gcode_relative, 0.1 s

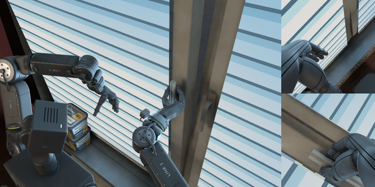R 445 -211 1576, 75 60 26, 61 -79 5, 6, tips 12 29 104, 19 49 105, 4 45 104, -11 46 102, -23 54 92. L 336 9 1420, -38 -9 -92, -91 21 35, 81, tips 13 10 103, 18 -89 104, 3 -89 105, -11 -90 102, -24 -88 86. Camera -114 -535 2087, 59 49 -64, 63 -78 -1

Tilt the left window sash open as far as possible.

T1 G91 G1 X-3.8 Y-2.7 Z-0.3 A-0.1 B-0.1 C0.2 S21.4
T1 M100 (thumb) 0.0 -8.7 0.4
T1 M100 (index) 0.0 7.6 0.3
T1 M100 (middle) 0.0 8.9 0.5
T1 M100 (ring) -0.1 9.2 -0.3
T1 M100 (little) 0.5 4.1 0.0
T2 G91 G1 X0.1 Y0.0 Z0.0
